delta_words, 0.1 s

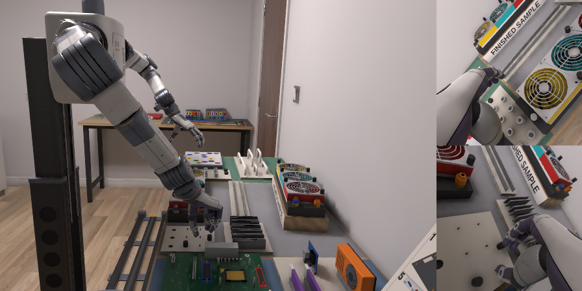R -29 442 850, 0 100 1, 74 0 67, 31, tips 15 24 124, 23 69 125, 7 70 125, -10 40 66, -22 39 60. L -138 327 1404, 0 100 0, -95 0 30, 96, tips 15 28 114, 21 -121 115, 4 -122 116, -13 -122 112, -28 -117 92. Base. Camera 1299, 1 22 97, 100 -3 0

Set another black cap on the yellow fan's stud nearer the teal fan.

R left 1 away 1 tipaway 0t500500500i500500500m500500500r500500500l501500499 L right 0t500500500m500500500r500501500l500498499 B500500500
